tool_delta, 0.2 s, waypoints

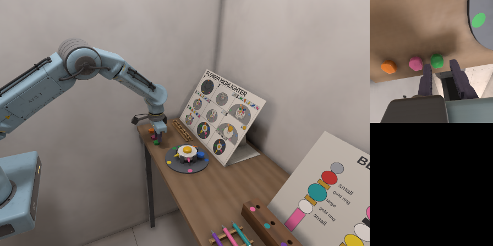R -109 557 826, 0 100 -1, 42 -1 -91, 31. Base. Camera 596, 2 51 86, 100 -3 0

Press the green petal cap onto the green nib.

R497497508500499499500 B500500500
